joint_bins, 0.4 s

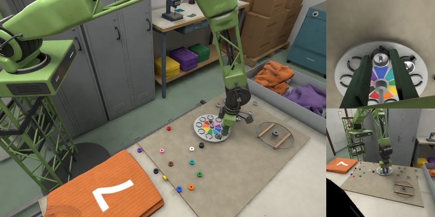R joints 12 65 93 0 22 10, 900 -183 29, 0 0 -100, -38 -93 0, 30. Torso joints 849. Base. Camera 580 -760 741, 4 73 -68, 100 -6 -1

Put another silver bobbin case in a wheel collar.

126 122 125 128 136 117 94 128 128 128 128
